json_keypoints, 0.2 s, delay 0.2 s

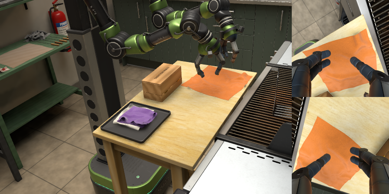R 604 -87 86, 0 0 -100, -86 -50 0, 44, tips 0 -31 145, 12 30 147, -12 30 147. L 626 84 86, 4 -1 -100, 81 -58 4, 44, tips 0 31 145, 12 -30 146, -12 -30 147. Base. Camera 1062 -1187 687, -51 70 -51, 84 53 -11
{"right": {"points": [603.4, -87.2, 206.5, 631.2, -70.6, 86.6, 576.0, -102.8, 86.3], "thumb": [0.0, -31.2, 145.4], "index": [11.5, 30.0, 146.7], "middle": [-11.5, 29.8, 146.8]}, "left": {"points": [621.5, 85.9, 205.6, 651.7, 65.7, 86.9, 599.8, 102.6, 84.5], "thumb": [0.0, 31.0, 145.2], "index": [11.5, -29.9, 146.2], "middle": [-11.5, -29.9, 146.6]}, "base": [0.0, 0.0, 0.000]}

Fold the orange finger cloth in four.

{"right": {"points": [596.4, -84.6, 209.6, 624.4, -69.5, 89.5, 567.7, -99.1, 89.6], "thumb": [0.0, -31.3, 145.3], "index": [11.5, 29.8, 146.6]}, "left": {"points": [617.1, 83.8, 208.9, 643.3, 65.4, 88.9, 590.8, 101.7, 88.8], "index": [11.5, -30.0, 146.2], "middle": [-11.5, -30.0, 146.5]}, "base": [0.0, 0.1, 0.000]}
